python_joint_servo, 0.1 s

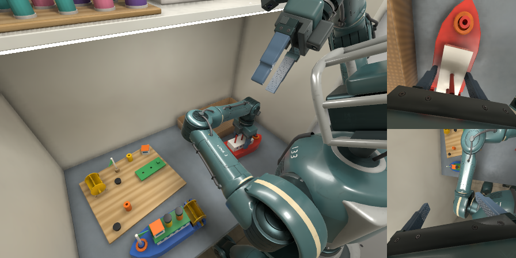R joints 144 -1 -67 70 -39 86 -98, 196 159 543, -5 54 -84, 24 -81 -53, 110. L joints 96 -2 -102 86 96 -78 -9, 394 -94 62, 0 0 -100, -99 10 0, 66. Torso joints 378. Base. Camera 18 450 710, 60 -42 -68, -56 -83 2
right.servo_j([2.516, -0.010, -1.165, 1.225, -0.686, 1.504, -1.712])
right.gripper.move(0.110)
left.servo_j([1.668, -0.035, -1.781, 1.507, 1.679, -1.364, -0.155])
left.gripper.move(0.066)
torso.move(0.378)
base.move(0.000, 0.000, 0.000)

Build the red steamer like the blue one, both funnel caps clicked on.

left.servo_j([1.668, -0.035, -1.780, 1.508, 1.679, -1.364, -0.154])
left.gripper.move(0.072)
